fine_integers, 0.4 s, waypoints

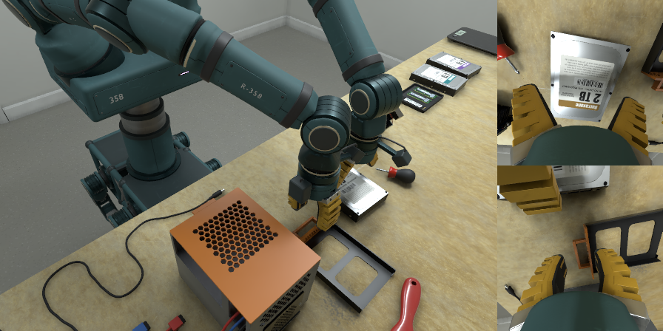R 714 0 60, 6 0 -100, 100 -2 6, 43. L 697 147 47, 0 0 -100, -6 -100 0, 87. Camera 921 -367 557, -52 50 -69, 67 74 3
71367,19,5961,22136,21692,644,4307,69670,14691,4664,-31394,1017,72,8694

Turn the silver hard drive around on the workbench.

71712,210,5418,21918,21858,763,4114,69811,14496,4124,-31395,1022,17,8702
